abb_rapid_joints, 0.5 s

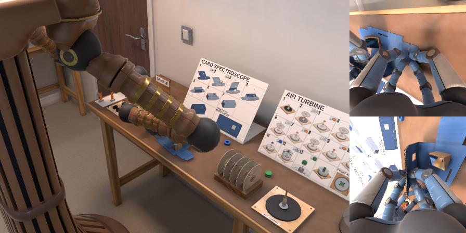R joints 58 59 -141 131 -22 -93 -32, 533 -162 97, 83 -9 -55, -32 74 -59, 4, tips 0 -12 177, 11 1 177, 1 11 177, -11 -1 177. L joints 47 50 -108 107 60 -60 18, 526 -54 27, 0 -52 -86, -71 60 -36, 20, tips 0 19 178, 21 0 179, 0 -21 179, -20 1 178. Torso joints 454. Base. Camera -346 -1121 978, 57 62 -54, 74 -68 -1
T_ROB_R: MoveAbsJ [57.7,59.5,-140.9,131.4,-21.9,-92.6,-31.9], vmax, fine, tool0;
T_ROB_R: g_MoveTo 3.5;
T_ROB_R: Set_thumb [0.0,-12.1,177.5];
T_ROB_R: Set_index [10.7,0.8,177.5];
T_ROB_R: Set_middle [1.0,11.0,177.2];
T_ROB_R: Set_ring [-11.1,-1.1,176.6];
T_ROB_L: MoveAbsJ [47.5,49.6,-107.8,106.9,60.1,-59.6,18.1], vmax, fine, tool0;
T_ROB_L: g_MoveTo 20.2;
T_ROB_L: Set_thumb [0.0,19.3,177.8];
T_ROB_L: Set_index [20.6,0.0,179.0];
T_ROB_L: Set_middle [0.0,-20.5,179.0];
T_ROB_L: Set_ring [-20.0,0.8,178.4];
Set_torso [454.3];
Set_base [0.0,0.0,0.0];

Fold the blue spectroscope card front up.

T_ROB_R: MoveAbsJ [54.2,56.4,-144.7,116.7,-41.5,-91.3,-22.7], vmax, fine, tool0;
T_ROB_R: g_MoveTo 0.0;
T_ROB_R: Set_thumb [1.0,6.9,165.5];
T_ROB_R: Set_index [-17.5,-1.9,156.5];
T_ROB_R: Set_middle [0.0,-17.0,157.2];
T_ROB_R: Set_ring [12.8,5.0,158.7];
T_ROB_L: MoveAbsJ [47.5,49.3,-108.2,106.2,59.7,-59.1,17.6], vmax, fine, tool0;
T_ROB_L: g_MoveTo 33.2;
T_ROB_L: Set_thumb [0.0,32.2,183.7];
T_ROB_L: Set_index [20.3,0.0,178.4];
T_ROB_L: Set_middle [0.0,-20.4,178.4];
T_ROB_L: Set_ring [-27.9,3.7,181.5];
Set_base [0.0,0.1,0.0];
